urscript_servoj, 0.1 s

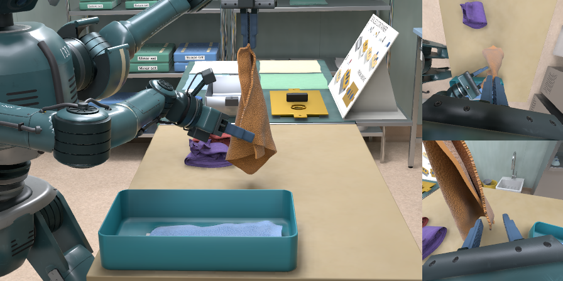R joints 85 -11 -95 96 -153 57 -114, 388 288 155, 52 71 -48, 83 -54 11, 44. L joints 146 64 -114 99 118 -112 144, 375 351 340, 0 0 -100, 95 30 0, 4. Torso joints 367. Base. Camera 1017 -852 576, -50 81 -32, 85 52 -3
servoj([1.4804, -0.1894, -1.6507, 1.6750, -2.6686, 0.9941, -1.9820]) # right
rq_move(154) # right
servoj([2.5455, 1.1085, -1.9908, 1.7345, 2.0601, -1.9620, 2.5096]) # left
rq_move(246) # left
set_torso([0.367])
set_base([0.000, 0.000, 0.0000])

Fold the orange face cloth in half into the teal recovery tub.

servoj([1.4766, -0.1955, -1.6540, 1.6558, -2.6693, 0.9813, -1.9859]) # right
servoj([2.5457, 1.1083, -1.9907, 1.7344, 2.0604, -1.9620, 2.5107]) # left
rq_move(241) # left
set_base([0.000, 0.000, 0.0003])
